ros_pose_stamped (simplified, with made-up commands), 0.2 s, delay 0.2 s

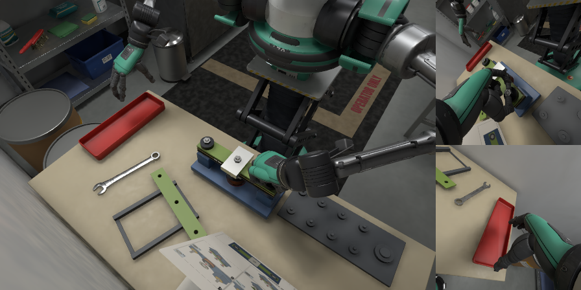R 404 -341 955, 0 2 -100, 98 -19 -1, 96, tips 15 -12 123, 21 106 124, 4 106 125, -13 107 122, -28 104 102. L 447 176 953, -1 2 -100, 31 95 2, 2, tips 16 -34 106, 25 -58 107, 7 -43 70, -10 -40 62, -21 -39 55. Base. Camera 772 282 1542, -46 -38 -80, -60 80 -3
right_pose: {position: {x: 0.4043, y: -0.3409, z: 0.9551}, orientation: {x: -0.771, y: -0.637, z: -0.004, w: 0.007}}
right_gripper: {position: 0.0960}
right_thumb: {thumb_x: 0.0150, thumb_y: -0.0120, thumb_z: 0.1231}
right_index: {index_x: 0.0211, index_y: 0.1056, index_z: 0.1242}
right_middle: {middle_x: 0.0040, middle_y: 0.1063, middle_z: 0.1253}
right_ring: {ring_x: -0.0125, ring_y: 0.1067, ring_z: 0.1216}
right_little: {little_x: -0.0281, little_y: 0.1044, little_z: 0.1022}
left_pose: {position: {x: 0.4474, y: 0.1756, z: 0.9531}, orientation: {x: -0.156, y: -0.988, z: -0.011, w: 0.008}}
left_gripper: {position: 0.0020}
left_thumb: {thumb_x: 0.0155, thumb_y: -0.0338, thumb_z: 0.1058}
left_index: {index_x: 0.0254, index_y: -0.0583, index_z: 0.1073}
left_middle: {middle_x: 0.0065, middle_y: -0.0433, middle_z: 0.0696}
left_ring: {ring_x: -0.0100, ring_y: -0.0404, ring_z: 0.0615}
left_little: {little_x: -0.0207, little_y: -0.0395, little_z: 0.0555}
base: {forward: 0.0000, left: 0.0000, turn_left: 0.000}

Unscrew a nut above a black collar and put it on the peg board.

right_pose: {position: {x: 0.4039, y: -0.3408, z: 0.9557}, orientation: {x: -0.771, y: -0.637, z: -0.004, w: 0.007}}
left_pose: {position: {x: 0.4472, y: 0.1783, z: 0.9546}, orientation: {x: 0.275, y: -0.961, z: -0.005, w: 0.005}}
left_gripper: {position: 0.0000}
left_thumb: {thumb_x: 0.0200, thumb_y: -0.0464, thumb_z: 0.0997}
left_index: {index_x: 0.0213, index_y: -0.0461, index_z: 0.1006}
left_middle: {middle_x: 0.0065, middle_y: -0.0433, middle_z: 0.0652}
left_ring: {ring_x: -0.0099, ring_y: -0.0415, ring_z: 0.0573}
left_little: {little_x: -0.0206, little_y: -0.0397, little_z: 0.0529}
base: {forward: 0.0001, left: 0.0000, turn_left: 0.000}
